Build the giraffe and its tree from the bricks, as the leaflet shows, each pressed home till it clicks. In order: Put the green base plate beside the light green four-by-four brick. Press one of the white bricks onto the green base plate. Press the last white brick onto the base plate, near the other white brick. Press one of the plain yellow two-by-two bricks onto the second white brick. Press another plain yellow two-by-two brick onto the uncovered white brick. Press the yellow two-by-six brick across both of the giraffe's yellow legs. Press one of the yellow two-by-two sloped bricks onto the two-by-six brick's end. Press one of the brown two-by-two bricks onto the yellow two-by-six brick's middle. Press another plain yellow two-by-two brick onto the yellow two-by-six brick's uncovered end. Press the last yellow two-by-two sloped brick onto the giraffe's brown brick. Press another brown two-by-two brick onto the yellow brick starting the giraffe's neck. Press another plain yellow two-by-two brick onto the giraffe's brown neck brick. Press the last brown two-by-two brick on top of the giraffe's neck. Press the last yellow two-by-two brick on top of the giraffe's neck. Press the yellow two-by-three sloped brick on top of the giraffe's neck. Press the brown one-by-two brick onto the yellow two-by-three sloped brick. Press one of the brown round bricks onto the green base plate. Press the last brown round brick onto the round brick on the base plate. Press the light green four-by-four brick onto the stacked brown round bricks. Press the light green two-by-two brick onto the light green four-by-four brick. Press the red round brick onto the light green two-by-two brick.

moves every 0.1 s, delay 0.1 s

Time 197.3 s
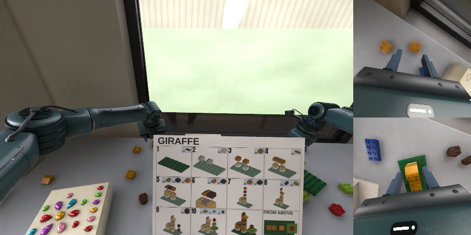C531 R617611365490598518588500547052e617546280 L473613386489591539597500526052e429544311

R495474480500492497500e516483479
R493484461500485495500e526488464
R491490449500481494500e529494454
R490490447500479494500e525497453
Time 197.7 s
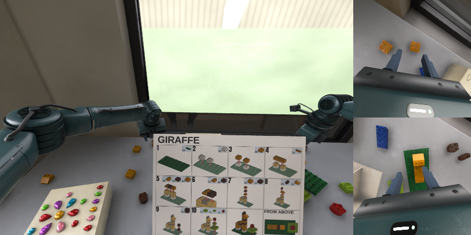C531 R615601354493598518581495559052e623539272 L473611386489591539597500526052e428544311

R489490446500478493500e521499453
R489490447501479493500e517502454
R488490447502480494500
R486489448503481495500
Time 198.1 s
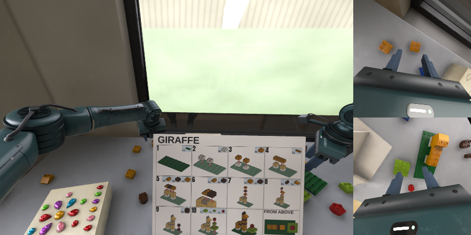C531 R611596332497598518558487580052e633539252 L473612386489591539597500526052e429544311

R484488450505483496500
R482487451506486497500
R480487451507487498500
R477488452506487499500
